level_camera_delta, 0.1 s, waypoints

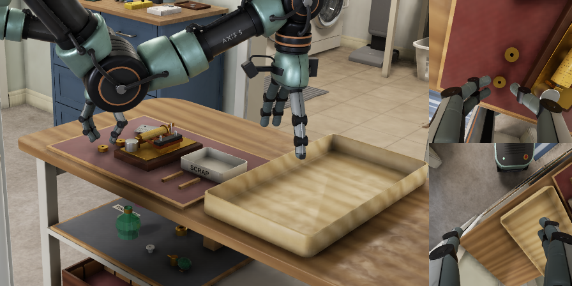R 139 436 1148, 0 100 0, -26 -1 96, 126, tips 0 -75 146, 12 74 147, -12 74 147. L -245 642 1626, 0 100 1, 93 0 -36, 32, tips 0 25 145, 12 -24 147, -12 -24 147. Base. Camera 693, 1 37 93, 100 -4 0

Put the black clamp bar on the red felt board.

R500500500500499499500 L501483500500500500501t500500500i500499500m500499500 B499501500
